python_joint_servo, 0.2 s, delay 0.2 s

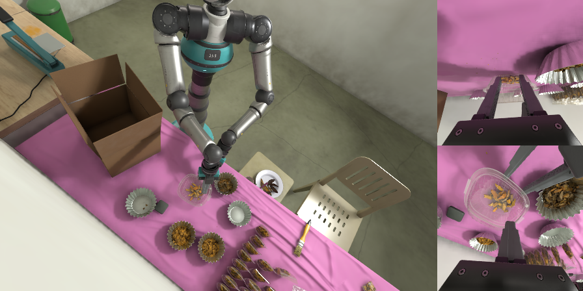R joints 39 -4 -25 60 3 -81 30, 544 -49 85, 32 -3 -95, 11 99 0, 0. L joints 32 23 -69 80 22 -31 23, 468 -32 29, 55 -48 -69, 66 75 0, 39. Torso joints 302. Camera 799 -243 1013, -44 28 -86, 18 96 22
right.servo_j([0.678, -0.073, -0.438, 1.046, 0.054, -1.406, 0.531])
right.gripper.move(0.000)
left.servo_j([0.561, 0.404, -1.198, 1.392, 0.392, -0.534, 0.406])
left.gripper.move(0.039)
torso.move(0.302)

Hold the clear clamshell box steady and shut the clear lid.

right.servo_j([0.678, -0.074, -0.438, 1.018, 0.055, -1.389, 0.530])
right.gripper.move(0.003)
left.servo_j([0.565, 0.399, -1.200, 1.383, 0.396, -0.531, 0.403])
